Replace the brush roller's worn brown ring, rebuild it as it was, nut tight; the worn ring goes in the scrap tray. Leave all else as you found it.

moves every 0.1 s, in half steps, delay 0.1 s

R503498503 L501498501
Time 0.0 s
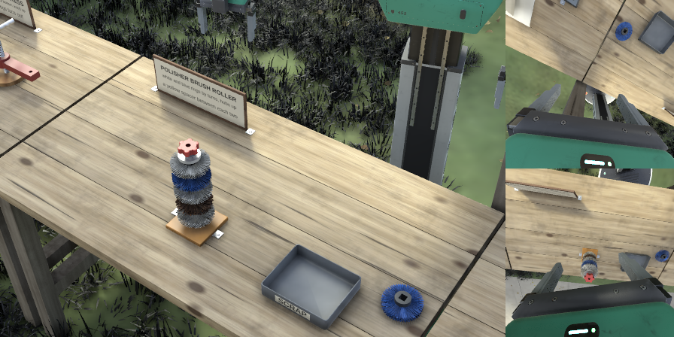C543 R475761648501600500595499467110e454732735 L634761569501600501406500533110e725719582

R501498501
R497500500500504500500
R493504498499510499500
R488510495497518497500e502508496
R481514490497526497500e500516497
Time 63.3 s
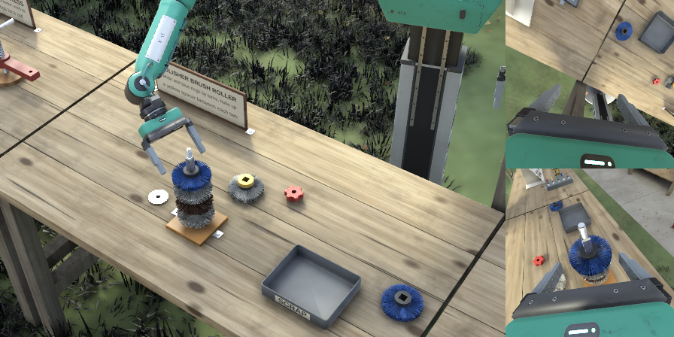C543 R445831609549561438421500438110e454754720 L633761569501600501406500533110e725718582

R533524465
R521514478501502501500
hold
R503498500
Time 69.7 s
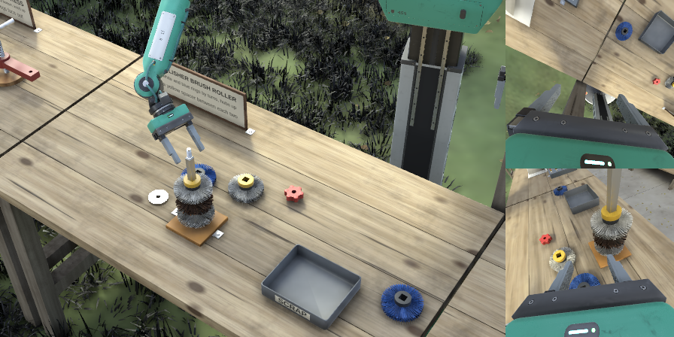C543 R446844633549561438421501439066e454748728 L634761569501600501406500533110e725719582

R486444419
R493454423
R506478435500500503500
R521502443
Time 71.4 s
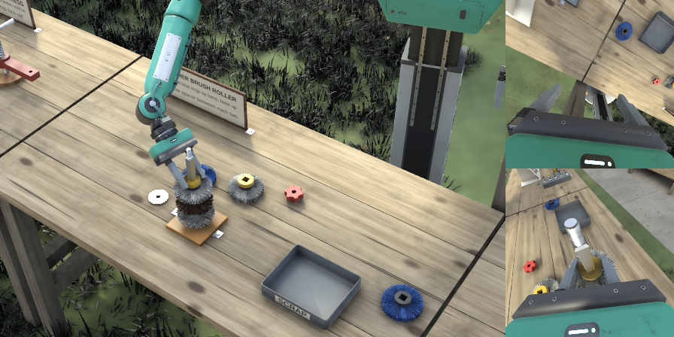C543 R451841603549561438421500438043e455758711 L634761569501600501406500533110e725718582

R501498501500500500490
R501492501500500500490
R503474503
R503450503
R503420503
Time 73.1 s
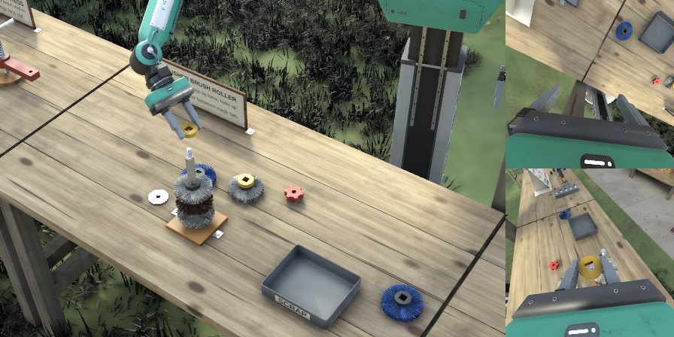C543 R451812617550562439422500437042e452735729 L634761569501600501406500533110e725718582

R501590558500498500500
R503592554
R503596551499496501500
R500596551e502544482
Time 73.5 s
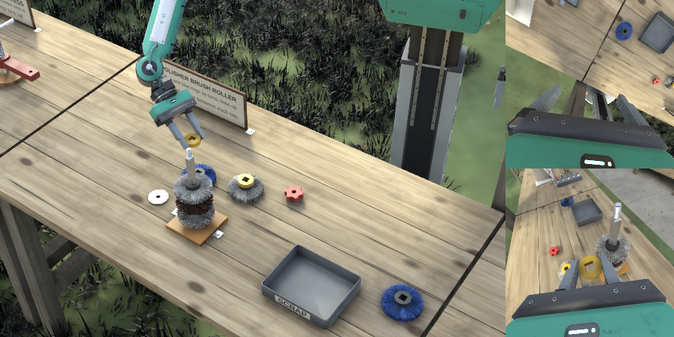C543 R451832630551561440423501436042e453739729 L634761569501600501406500533110e725719582

R500596551500498500500
R502594550500498500500
R503596548
R501592534501498501500
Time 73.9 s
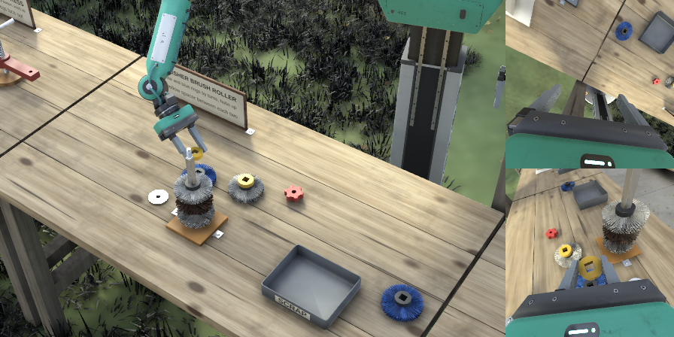C543 R451853640552561440425500434042e454749726 L633761569501600501406500533110e725719582

R500580518
R503556506
R503532503
hold
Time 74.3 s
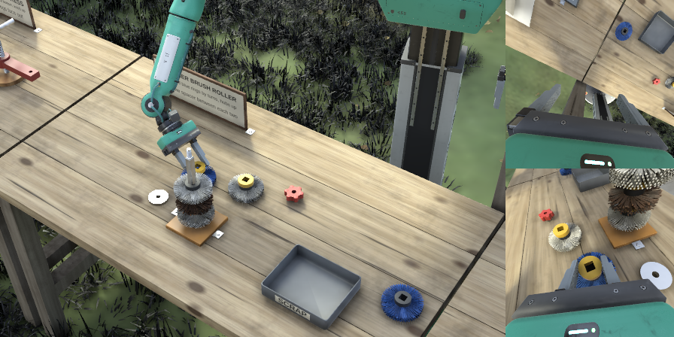C543 R451869645553561441426500433042e457762722 L633761569501600501406500533110e725719582

R503500500
hold
hold
R501498501500500500524
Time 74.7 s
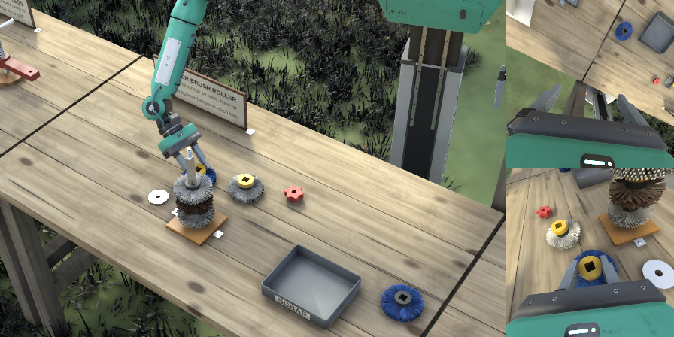C543 R451871645553562441425500433042e458763722 L634761569501600501406500533110e725719582

hold
hold
hold
R501492501
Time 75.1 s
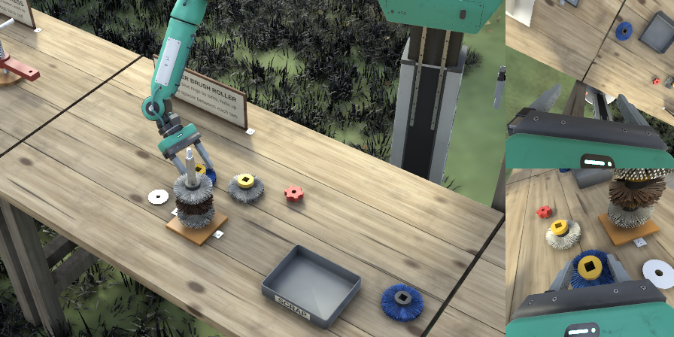C543 R451871645553561441426500433066e458764722 L633761569501600501406500533110e725719582

R498476504
R496458504499500501540
R492442491499502501540
R489432470500502500540
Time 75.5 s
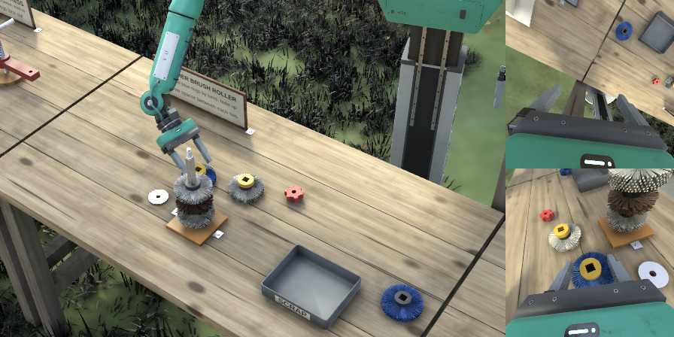C543 R450866645552562441425500433078e457760724 L633761569501600501406500533110e725719582

R485428444500504500521
R483430427500504500500
R482434420500504500500
R482434420500506500500
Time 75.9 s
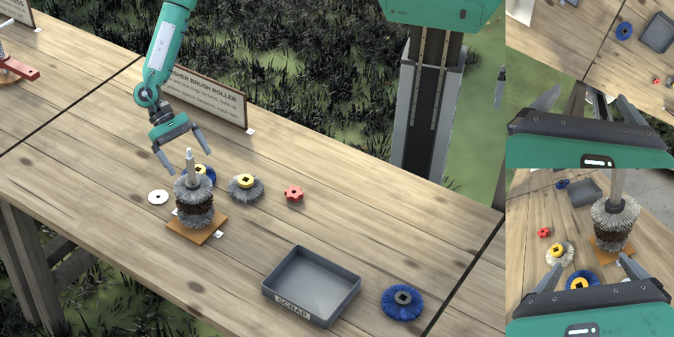C543 R446852633551562440424500436110e454753723 L634761569501600501406500533110e725719582

R484438423500506500500
R491448427500504500500
R506474435e498510459
R522498440500502500500
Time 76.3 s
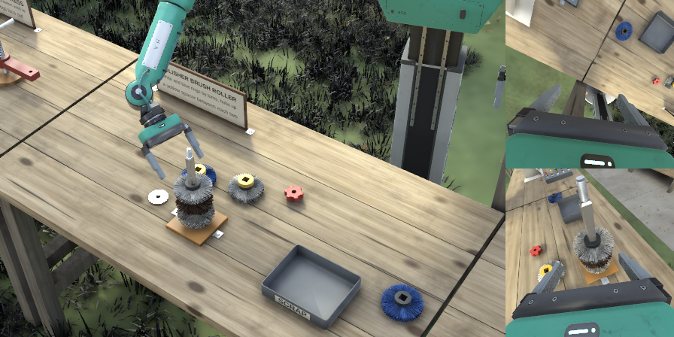C543 R443840616549562438421500438110e453752718 L634761569501600501406500533110e725719582

R531516448
R536526457
R533524465
R525516474
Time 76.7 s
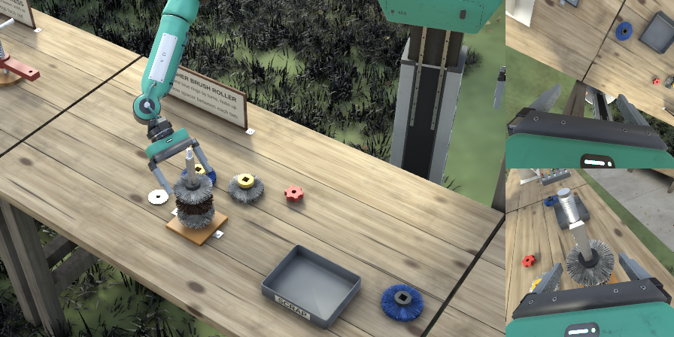C543 R449845606549562438421501439110e454756710 L634761569501600501406500533110e725718582

R513508488
hold
hold
R501498501500500500460
R501498501500500500460
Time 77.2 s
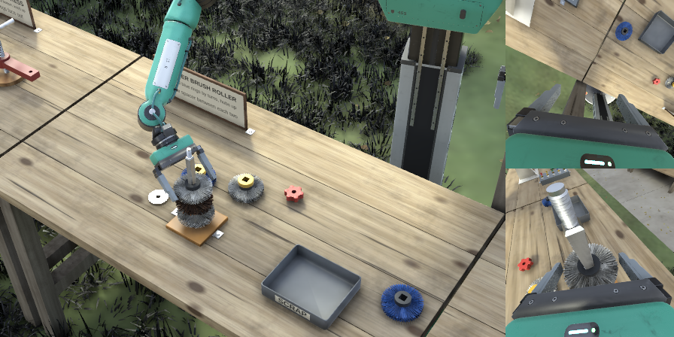C543 R451846603548562438421500439110e455759708 L634761569501600501406500533110e725718582

R503496500500500500460
hold
hold
R503498503499500501460
R501498501499500501490
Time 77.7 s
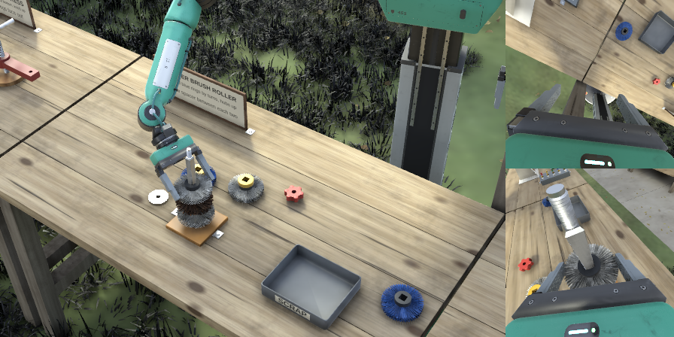C543 R451846603549562438421501439096e455759708 L634761569501600501406500533110e725718582

R501484501500500500490
R501464501500500500490
R501434501
R503404503
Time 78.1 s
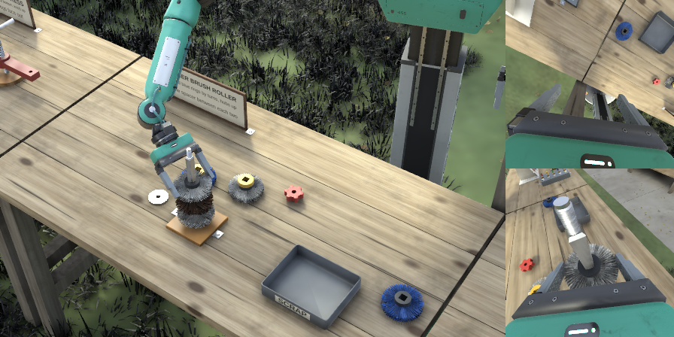C543 R451844603548562438421500439096e454757709 L633761569501600501406500533110e725718582

R503388503
R501386504
R501386504
R503386503
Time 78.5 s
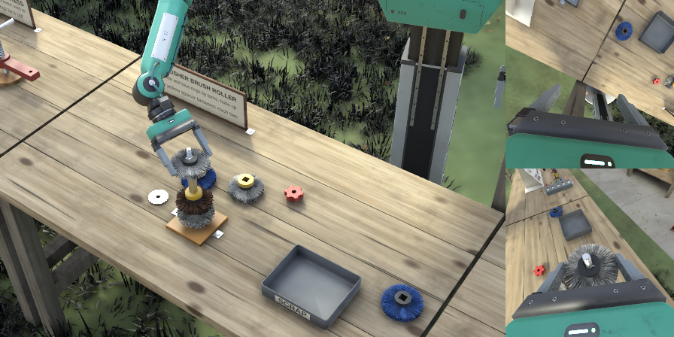C543 R451825603548562438421500439096e452746716 L634761569501600501406500533110e725718582

R508398500
R518416500
R537448493
R557484489
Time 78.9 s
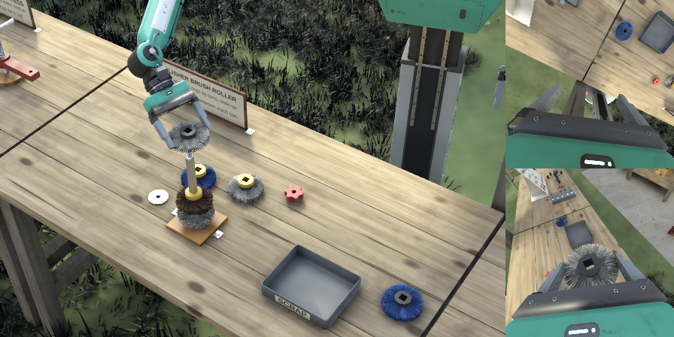C543 R452802603548561437421500439096e451737722 L634761569501600501406500533110e725718582

R576520483500500500500
R587542480e498516477
R593552478e499522472
R595554479e500530467
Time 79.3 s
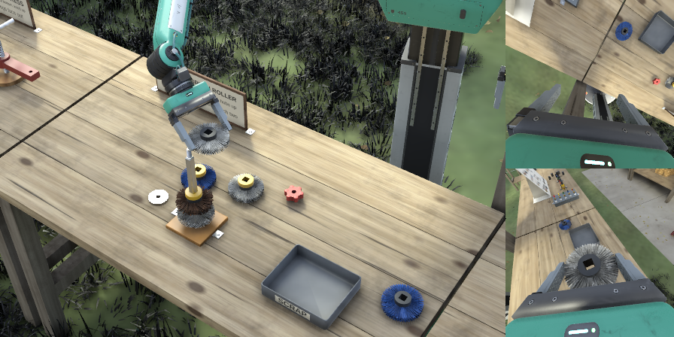C543 R467804599548562438421500439096e451738721 L634761569501600501406500533110e725718582

R592560482e501532462
R583564484e502534458
R566576486e506546459
R546592491
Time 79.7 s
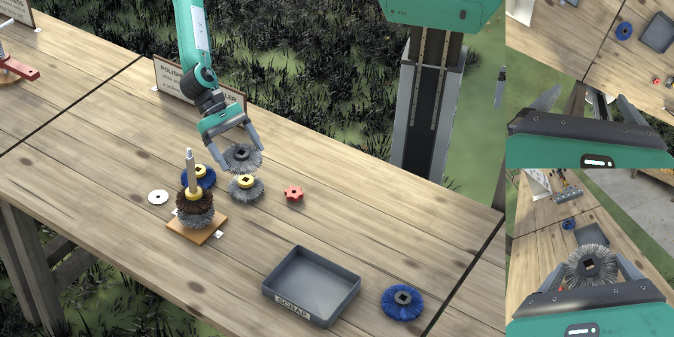C543 R483815595548561437421500439096e451744714 L634761569501600501406500533110e725719582

R532602493
R527604494
R529604496
R530604494
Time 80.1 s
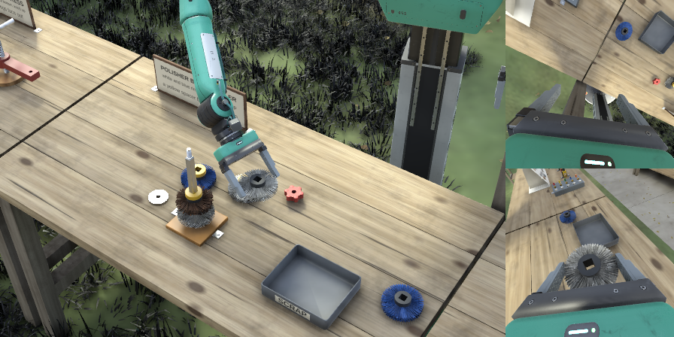C543 R493838592549561438421500439096e454757706 L634761569501600501406500533110e725718582

R530604494
R527604494
R519598497
R508590500
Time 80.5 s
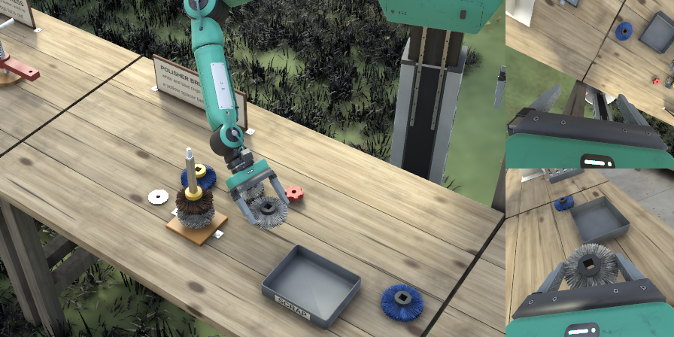C543 R499858591549561438421500439096e461773701 L634761569501600501406500533110e725718582

R501568501
R501544501
R501520501
hold
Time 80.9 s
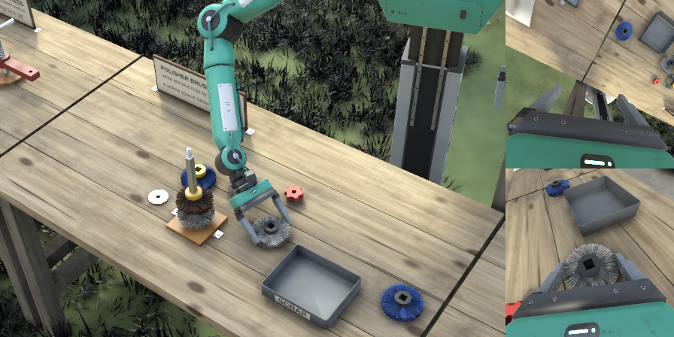C543 R500876591548561438421500439096e469785699 L634761569501600501406500533110e725718582

hold
R500500503
R500500503500500500514
hold
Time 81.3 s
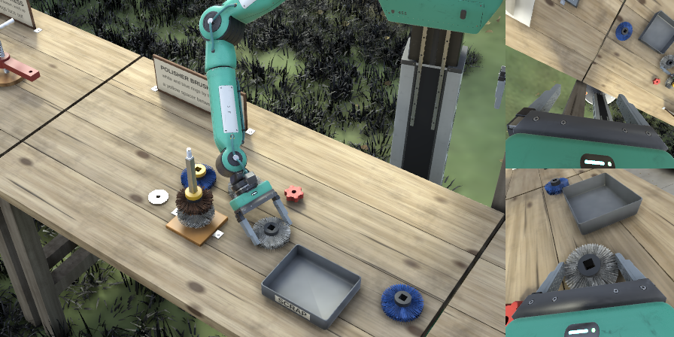C543 R500877591548561438421500439096e469785699 L634761569501600501406500533110e725718582

hold
R500496500
hold
R500482503
R497462506
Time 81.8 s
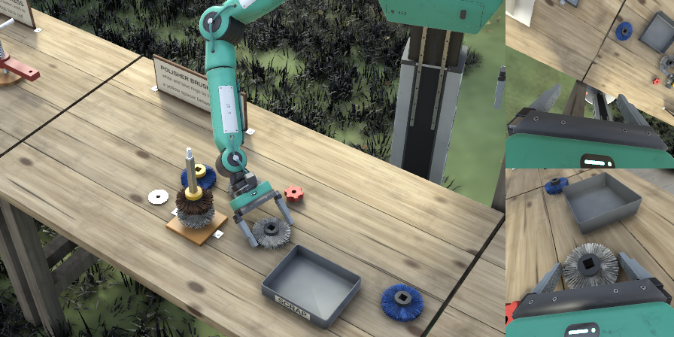C543 R500877591548562438421500439110e469786699 L634761569501600501406500533110e725718582

R488440519e464450517
R480426537
R466424561
R456436580500498500460
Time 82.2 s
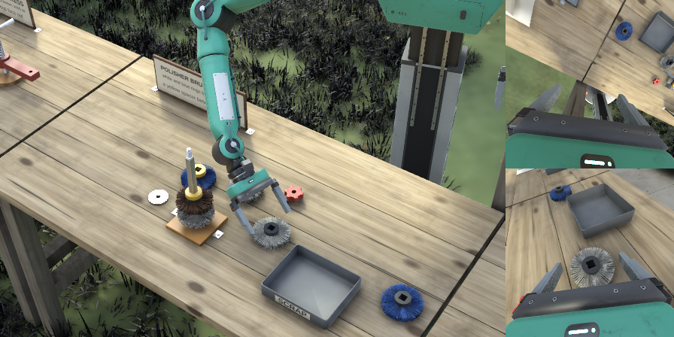C543 R498866595548562438421500439110e462776703 L634761569501600501406500533110e725719582

R451444590500498500460
R450446591499500499460
R450448588499500499476
R446450581
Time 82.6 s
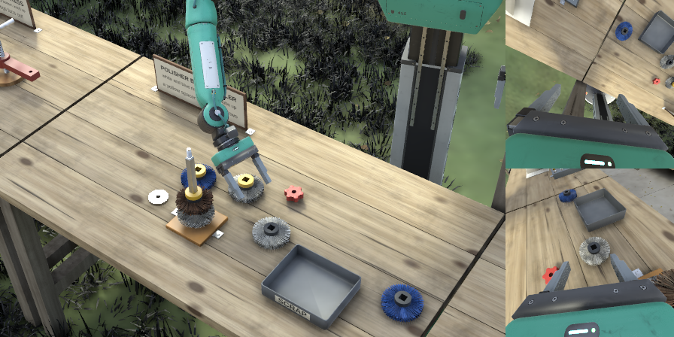C543 R488854612548562438421500439070e457762720 L634761569501600501406500533110e725719582

R435458556
R419470524
R405482494
R395488473
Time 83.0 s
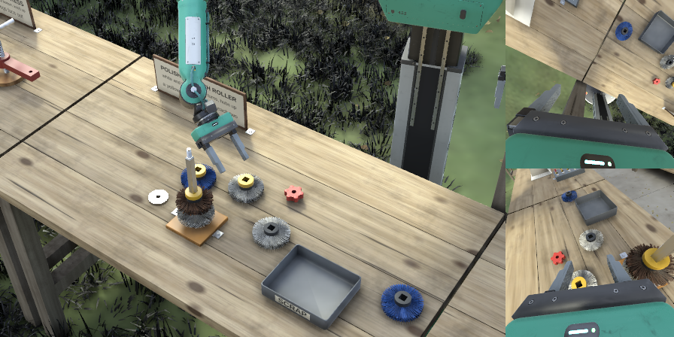C543 R474845624548562438421500439066e455750729 L634761569501600501406500533110e725719582

R394492466
R396492465
R421498463
R454508461e506534446
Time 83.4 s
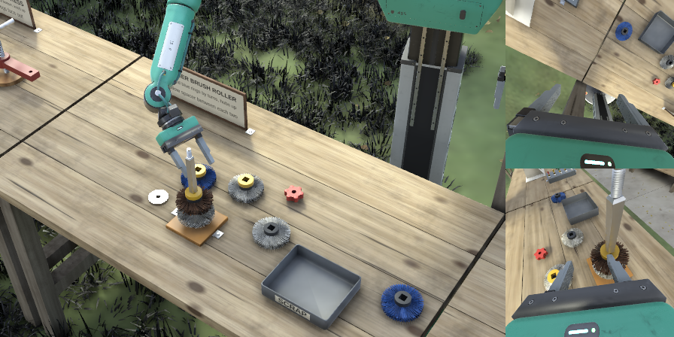C543 R451844618549561438421500439066e455756722 L633761569501600501406500533110e725719582

R492520456
R522526450
R536530454
R533524462
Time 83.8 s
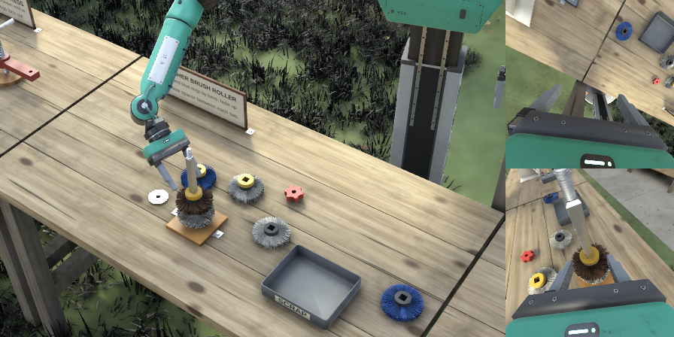C543 R447848608549561438421500439066e457764712 L633761569501600501406500533110e725718582

R521514478
hold
R503498500
hold
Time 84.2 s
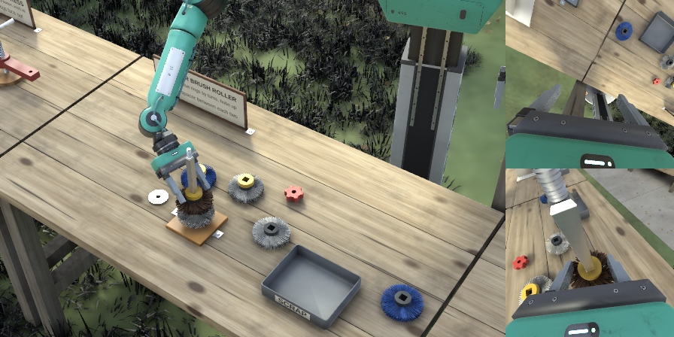C543 R451851603548561438421500439066e458767708 L634761569501600501406500533110e725718582

R501498501500500500460
R501498501500500500460
R501496501500500500460
R501496501499500501490
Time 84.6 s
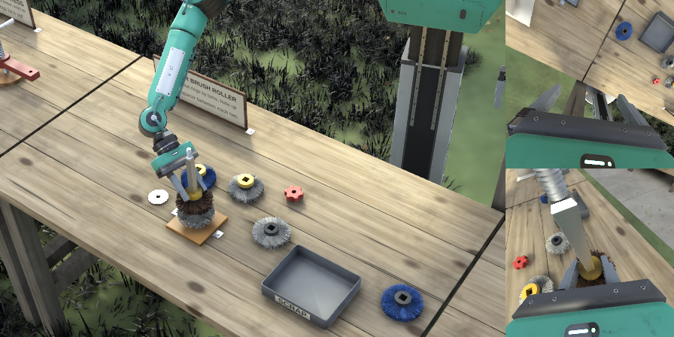C543 R451852603549561438421500439043e458767708 L634761569501600501406500533110e725718582

R501496501499500501490
R501484501500500500490
R501466501
R501436501
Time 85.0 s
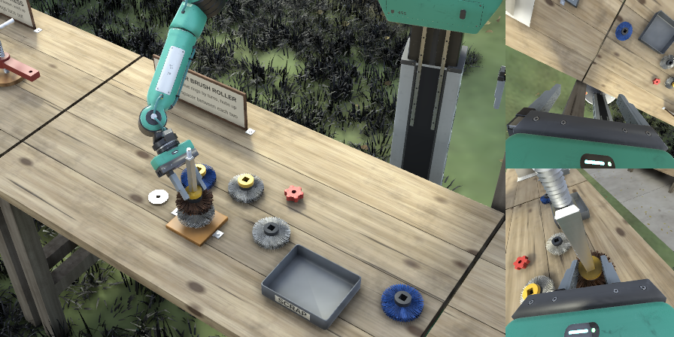C543 R451850603549562438421500438042e458767709 L634761569501600501406500533110e725718582

R501408501
R501390501
R503388503
R503386503
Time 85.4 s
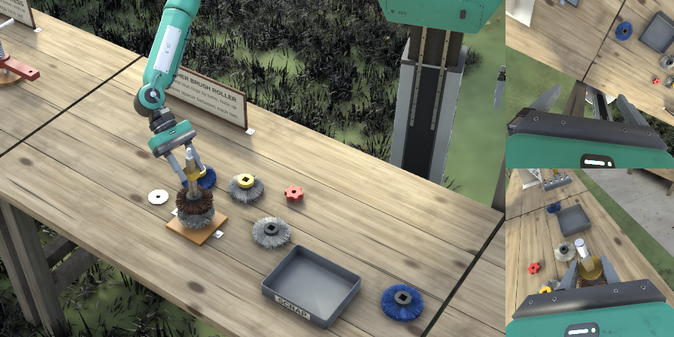C543 R451831603548562438421500439042e454756714 L634761569501600501406500533110e725718582

R503390503
R506392503
R508398503
R521420505
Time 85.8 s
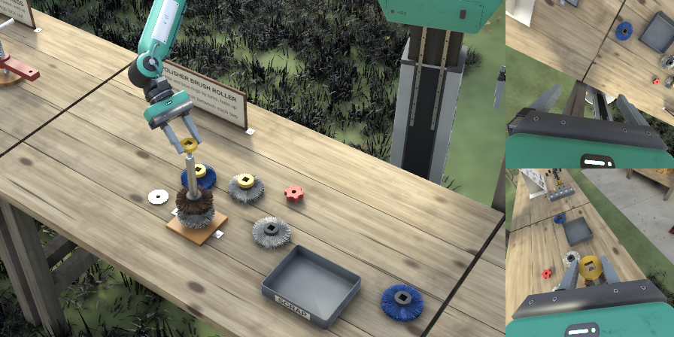C543 R451808603548561438421500439042e452744721 L634761569501600501406500533110e725718582

R538452509500498500500
R560492513
R576524515500498500500
R588544517
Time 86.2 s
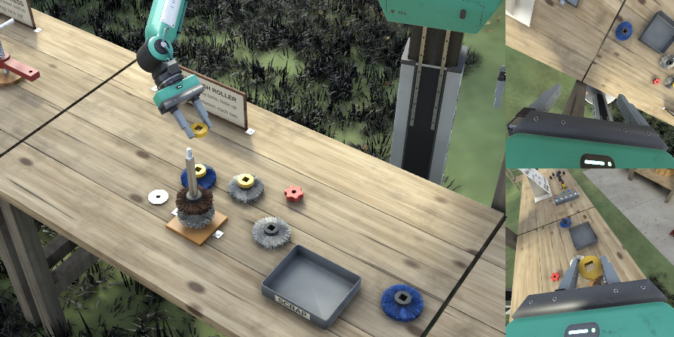C543 R460801604549562438421500438042e452738725 L634761569501600501406500533110e725718582

R591552517500498500500
R583562509500498500500
R571574495500496500500e500538470
R558584480e502554458
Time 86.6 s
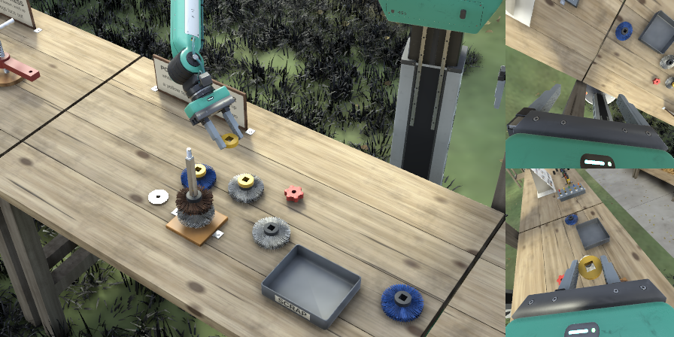C543 R476811607549562439422500437042e452740726 L634761569501600501406500533110e725718582

R547588471500498500500e507566454
R544594471500498500500e512576451
R543592470500498503500
R544592471501498501500
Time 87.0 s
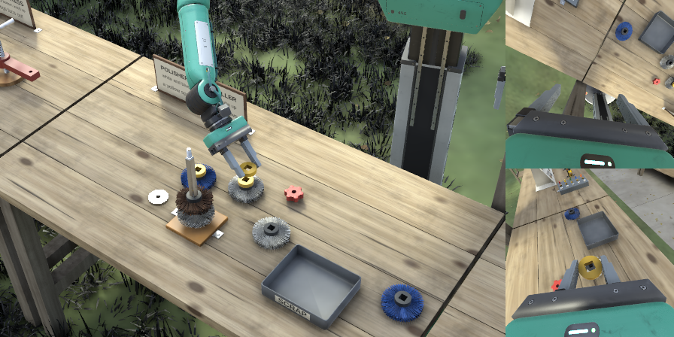C543 R487831601551561440424500435042e453753717 L634761569501600501406500533110e725719582

R544592471500498500500
R544594471500498500500
R543592470
R532590476500498503500
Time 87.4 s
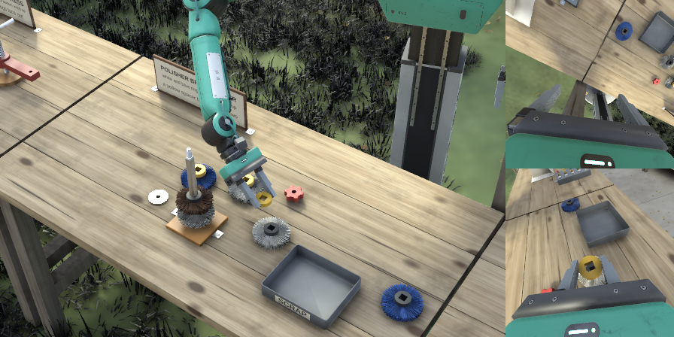C543 R496851595552561441425500434042e459769707 L634761569501600501406500533110e725719582

R521586487
R509566495500500500500
R506542500
R500518500
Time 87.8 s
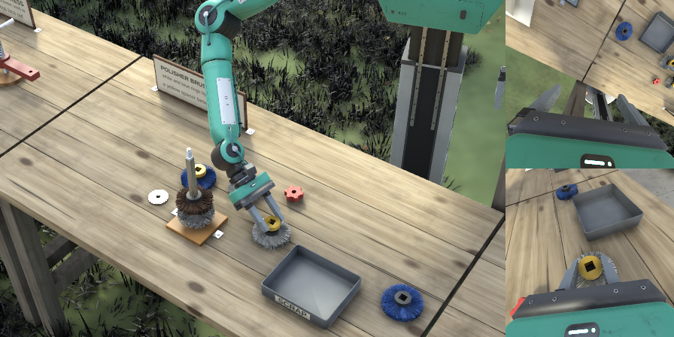C543 R501870591553562441425500433042e466782700 L634761569501600501406500533110e725719582

R500506503
hold
hold
R500500503500500500524
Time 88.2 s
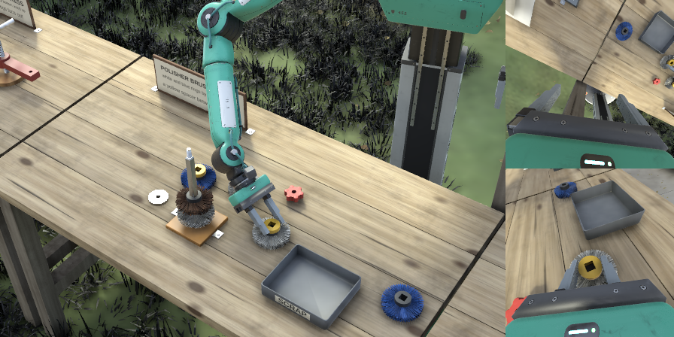C543 R501871591552562441425500433042e468784700 L634761569501600501406500533110e725719582

hold
R501498501
hold
hold
R498484504
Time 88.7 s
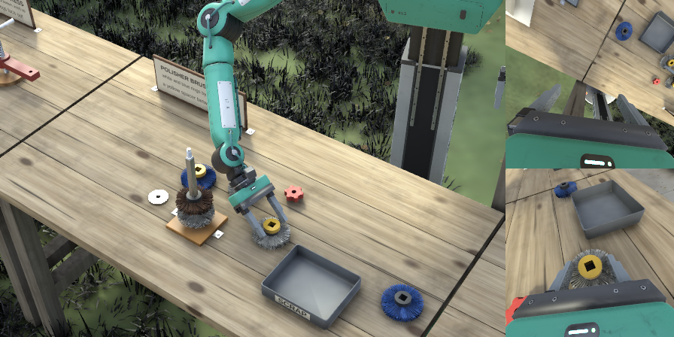C543 R501871591553562441425500433066e468784700 L634761569501600501406500533110e725719582

R495466507
R485452525
R475448547
R461454570500502500500
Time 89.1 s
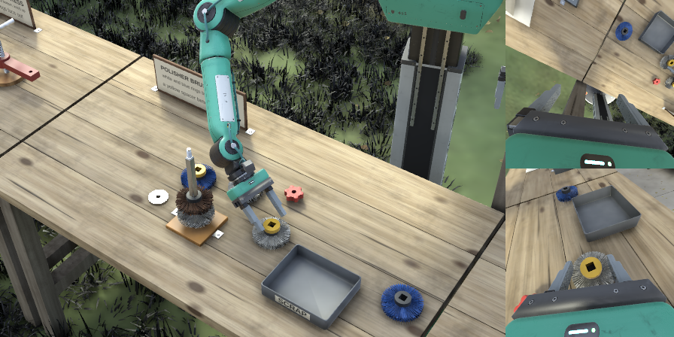C543 R499866593552562441425500433066e465780703 L634761569501600501406500533110e725719582

R453464585500502500496
R447472594500502500500
R445474595499502499500
R443474586499502499500
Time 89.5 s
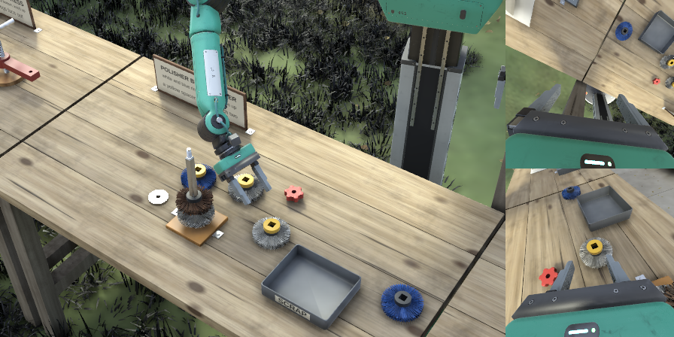C543 R490858610551562441424500435062e459769718 L634761569501600501406500533110e725719582

R440474573500502500500
R428472543500502500500
R413474508500502500500
R402474484500502500500e494496478
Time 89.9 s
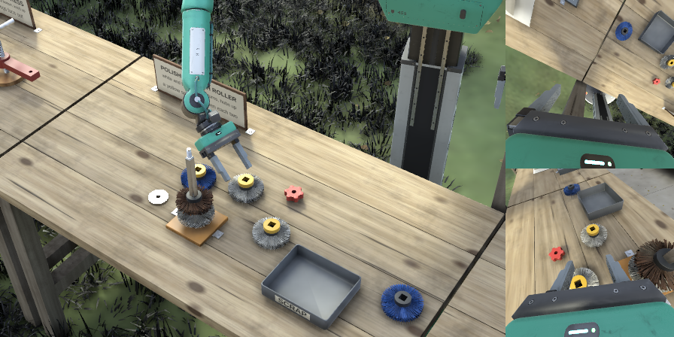C543 R476852624550562440423500436062e457758729 L634761569501600501406500533110e725719582

R397472472500504500500
R400472469
R407476468500502500500
R431486465499502501500
